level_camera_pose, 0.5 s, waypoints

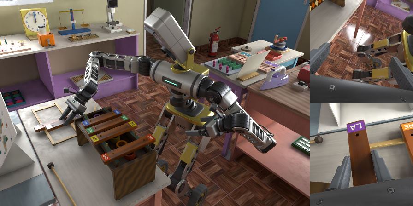R -417 731 968, -57 67 -48, -64 0 77, 37. L 200 640 839, -64 52 56, 64 -3 77, 110. Base. Camera 1599, 2 53 85, 100 -4 0
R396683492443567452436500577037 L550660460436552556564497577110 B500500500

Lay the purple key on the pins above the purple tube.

R420649487441567455439500579000
